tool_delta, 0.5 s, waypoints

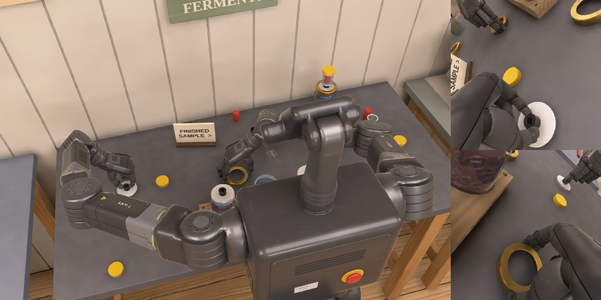R -13 1117 882, 0 100 0, -97 0 -23, 69, tips 16 9 125, 24 96 127, 6 91 125, -10 40 60, -21 40 54. L -377 1108 844, 0 100 0, -99 0 -11, 8, tips 15 -30 124, 15 -60 125, 6 -44 65, -9 -40 58, -21 -40 52. Base. Camera 1134, -4 75 66, 100 5 0

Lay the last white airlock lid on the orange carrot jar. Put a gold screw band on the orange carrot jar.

R500500500500500500485t500512499i500500500m500488499r499502497l500502496 L500499499501500500492t501486496i503513496m500499498r499497498l500500500 B500500500
